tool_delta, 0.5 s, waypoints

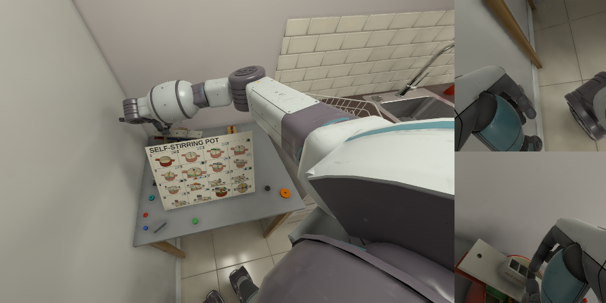R -314 594 634, 21 98 4, 16 -7 98, 5, tips 23 39 133, 27 73 136, 9 56 79. L -201 971 -177, 27 89 -36, 53 -45 -72, 30, tips 21 -33 153, 30 -83 154, 6 -83 155. Base. Head -36 51. Camera 1532, 0 78 63, 100 0 0

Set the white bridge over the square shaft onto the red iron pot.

R503498510498499501495t503519491i504482488m500500500 L500500500500500500501t500500500i500499500m500500500 B500500500
